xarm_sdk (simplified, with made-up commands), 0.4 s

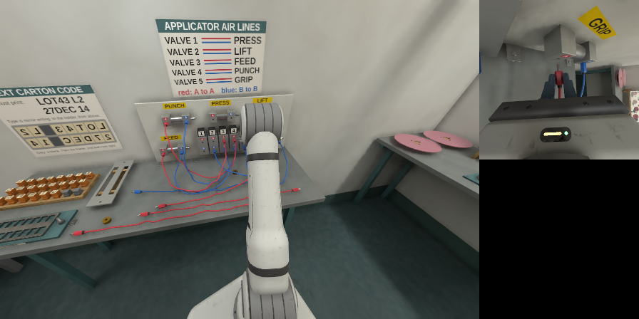R 631 -413 98, 27 -74 -62, -20 -67 72, 15. Base. Head -29 37. Camera 0 108 601, 70 -39 -60, -49 -87 0
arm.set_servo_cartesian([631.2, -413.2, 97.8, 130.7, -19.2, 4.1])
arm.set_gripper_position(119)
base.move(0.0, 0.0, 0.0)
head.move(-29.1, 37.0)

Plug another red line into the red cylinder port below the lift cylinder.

arm.set_servo_cartesian([651.7, -419.5, 98.9, 130.6, -19.2, 4.4])
arm.set_gripper_position(0)
base.move(-0.1, 0.0, 0.0)
